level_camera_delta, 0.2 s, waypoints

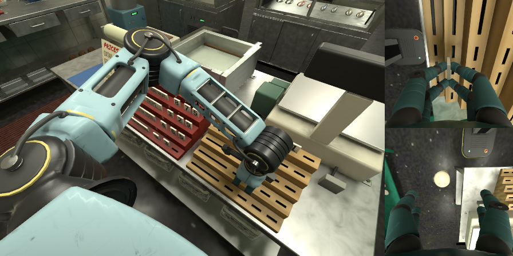R 532 259 -93, 0 100 0, -78 0 63, 112, tips 19 -66 131, 19 66 131, -19 66 131, -19 -66 131. L 160 492 214, 9 98 16, 62 -18 77, 0, tips 19 8 130, 19 -9 131, -19 -5 130, -19 5 130. Base. Head 39 50. Camera 598, 0 77 64, 100 0 0

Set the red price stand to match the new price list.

R500500500500500500500 L437505538500500505499t500488495i500519490m500517491r500484492 B500500500
